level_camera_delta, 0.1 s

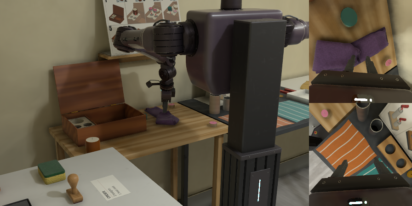R 519 463 1739, -21 98 1, 7 0 100, 81. L 45 577 1723, -6 95 31, -1 -31 95, 32. Camera 1426, 0 30 95, 100 1 0

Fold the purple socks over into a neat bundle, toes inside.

R500500500 L500483474498504500507
